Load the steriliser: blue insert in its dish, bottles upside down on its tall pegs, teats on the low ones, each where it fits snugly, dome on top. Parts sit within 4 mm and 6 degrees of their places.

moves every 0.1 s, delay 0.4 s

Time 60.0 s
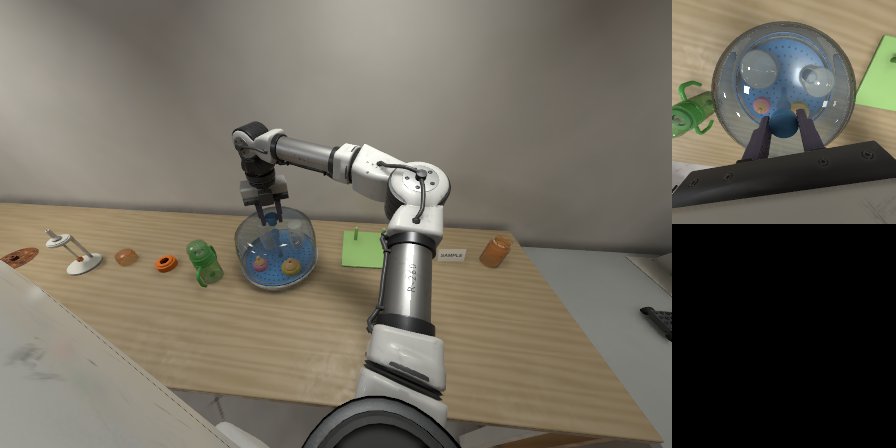C542 R453606370500600500594500533035e530553326 E526541

R500503500500501500540
R500502500500501500540
R500501500500500500540
R501501500500500500540
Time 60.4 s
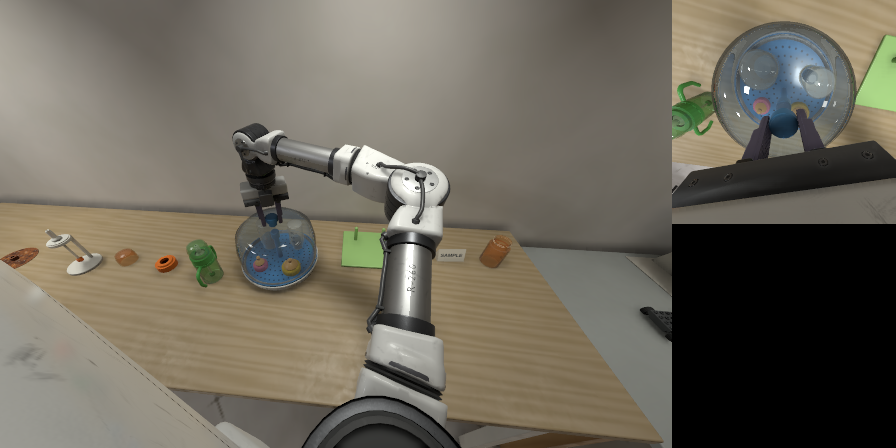C542 R453606371500600500594500533035e530553326 E526541

R501499500500500500528
R500496500
R499489500
R500480500
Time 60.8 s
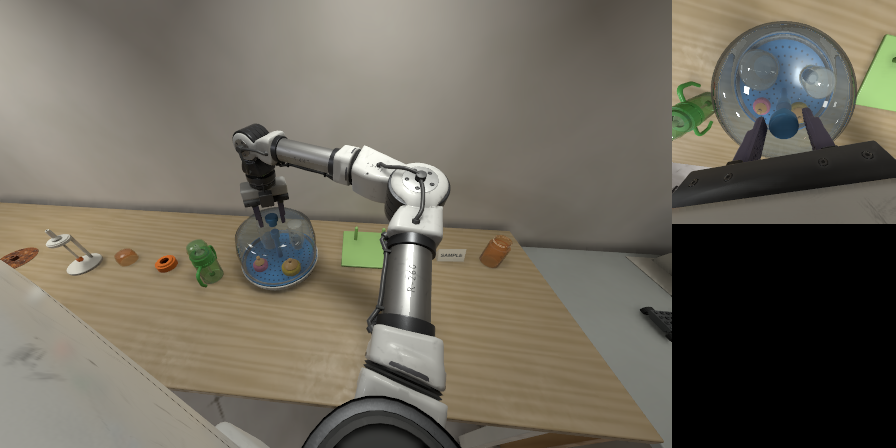C542 R453606370500600500594500533064e530553326 E526541

R500469499
R501460497
R503458491
R505462485
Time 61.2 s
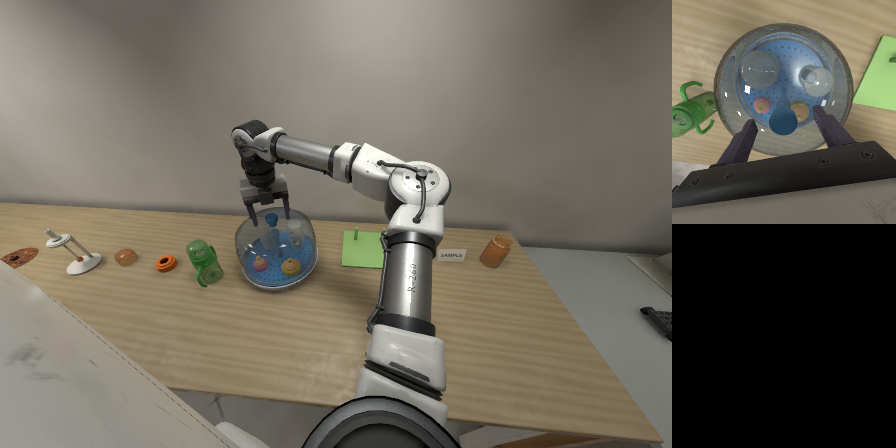C542 R453602370500600500594500533078e530552325 E526541

R506472484
R505482487
R503491493
hold
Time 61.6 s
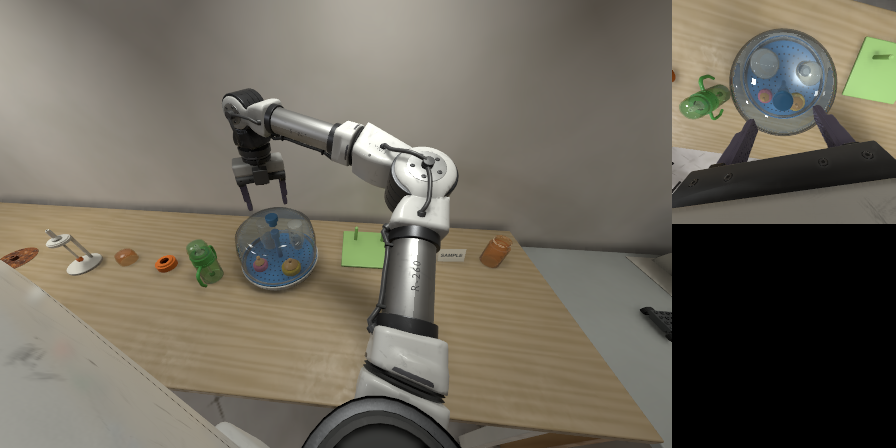C542 R454586367500600500594500533078e530544322 E526541

hold
hold
hold
hold
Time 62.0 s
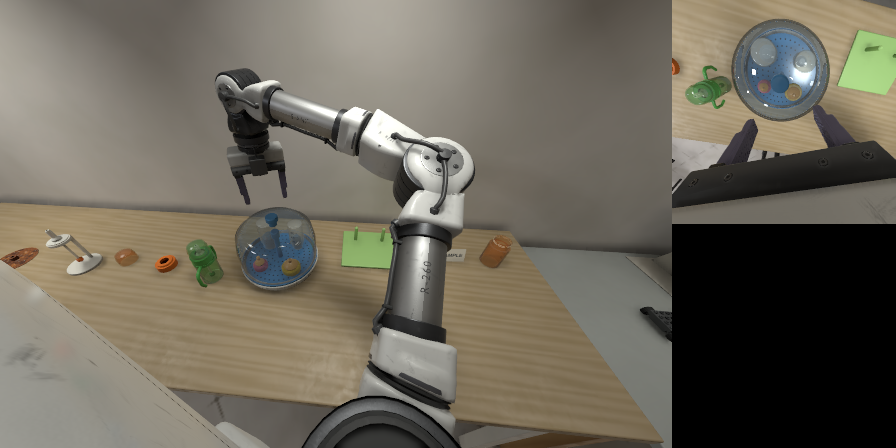C542 R455581364500600500594500533078e532541320 E526541

hold
hold
hold
hold
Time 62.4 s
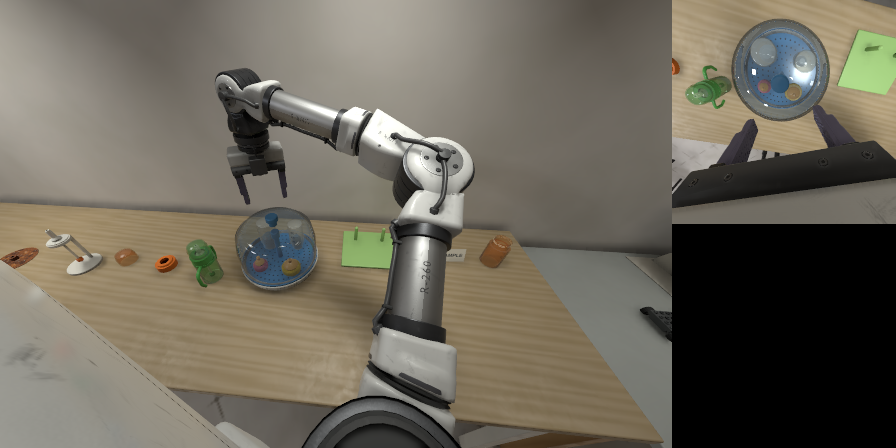C542 R455581364500600500594500533078e531542320 E526541

hold
hold
hold
hold
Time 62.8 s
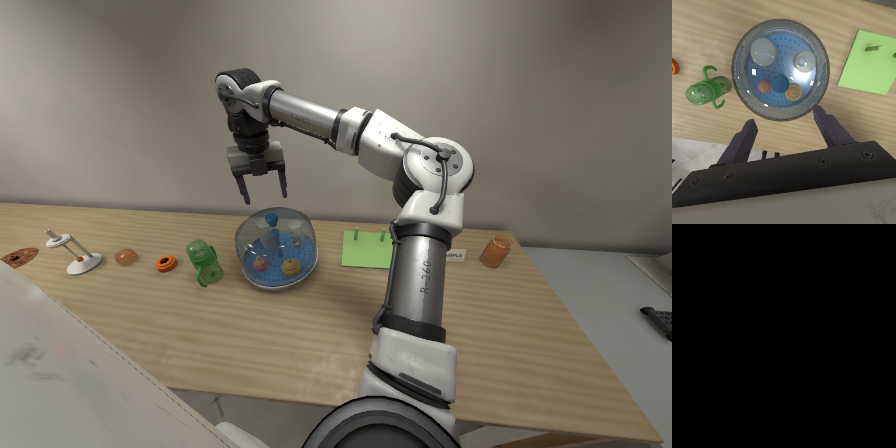C542 R455581364500600500594500533078e531542320 E526541

hold
hold
hold
hold
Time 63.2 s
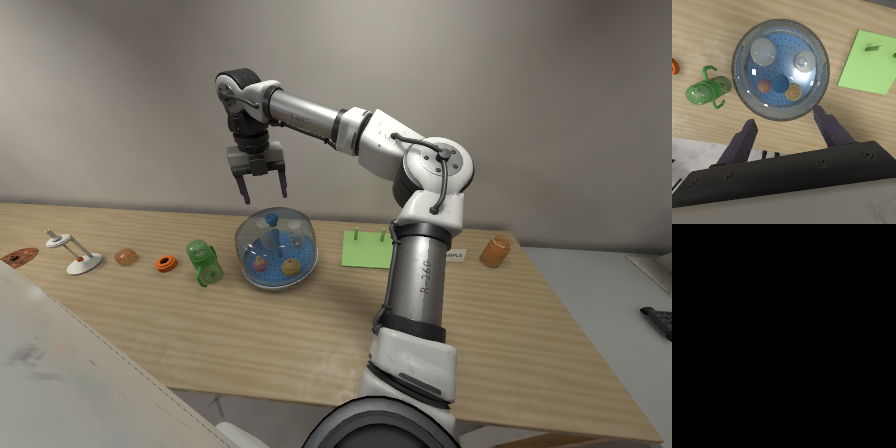C542 R455581364500600500594500533078e531542320 E526541

hold
hold
hold
hold
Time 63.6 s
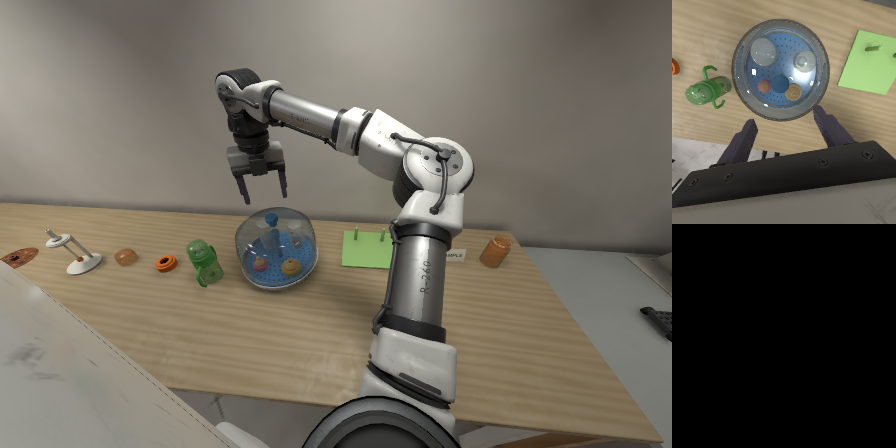C542 R455581364500600500594500533078e531542320 E526541

done
